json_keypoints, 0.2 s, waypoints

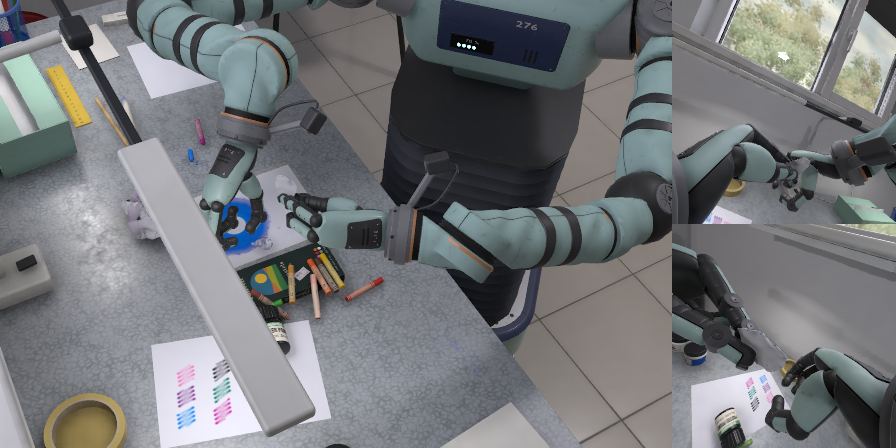R 644 -231 178, 21 30 -93, 89 -44 5, 7, tips 15 26 91, 15 54 92, 6 36 62. L 626 -176 250, -45 -86 -24, -82 50 -26, 0, tips 12 -37 105, 13 -46 106, 5 -38 53. Camera 1223 18 963, -62 -15 -77, -28 96 4
{"right": {"points": [619.4, -267.5, 290.0, 632.1, -225.2, 177.7, 656.2, -237.1, 179.1], "thumb": [14.8, 25.6, 90.6], "index": [15.0, 53.7, 91.8], "middle": [5.5, 36.4, 62.2]}, "left": {"points": [679.6, -73.1, 279.6, 617.3, -171.2, 247.9, 633.7, -181.3, 253.1], "thumb": [12.4, -36.8, 105.2], "index": [13.5, -46.2, 106.3], "middle": [5.1, -38.0, 53.0]}}

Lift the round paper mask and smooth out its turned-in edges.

{"right": {"points": [639.7, -268.9, 293.8, 639.1, -220.8, 183.0, 663.3, -231.6, 181.4], "thumb": [14.8, 26.5, 90.3], "middle": [5.5, 36.6, 61.6]}, "left": {"points": [682.0, -67.5, 270.0, 617.7, -163.8, 236.9, 633.6, -174.8, 244.4], "thumb": [17.4, -71.5, 85.4], "index": [21.6, -10.5, 84.1], "middle": [5.1, -38.0, 52.9]}}
